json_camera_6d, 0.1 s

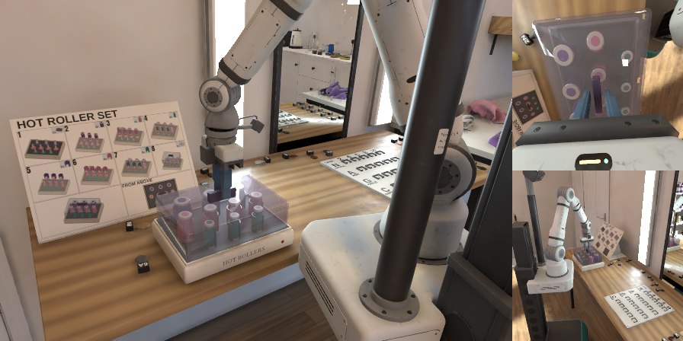R -78 45 841, -2 91 42, 54 37 -76, 25. Base. Camera 533, 3 -91 -41
{"arm": {"position": [-0.078, 0.045, 0.841], "rotation": [0.841, -0.209, 0.499, 0.541, 0.365, -0.758], "gripper": 0.025}, "base": [0.000, 0.000, 0.000]}

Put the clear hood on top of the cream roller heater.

{"arm": {"position": [-0.077, 0.017, 0.828], "rotation": [0.842, -0.207, 0.499, 0.539, 0.365, -0.759], "gripper": 0.025}, "base": [0.000, 0.000, 0.000]}
